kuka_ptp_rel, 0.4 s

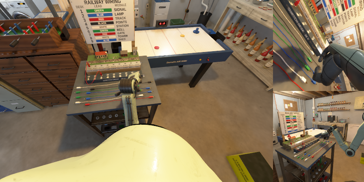R joints -21 10 135 -20 -98 -19, 561 95 79, 25 -37 -89, 93 35 12, 11, tips 23 35 129, 24 78 131, 8 52 89, -13 48 80. Torso joints 548. Base. Camera 101 15 668, 57 12 -81, 20 -98 0

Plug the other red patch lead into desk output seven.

PTP_REL {A1 14.47, A2 -5.92, A3 4.17, A4 11.15, A5 2.96, A6 -6.04}
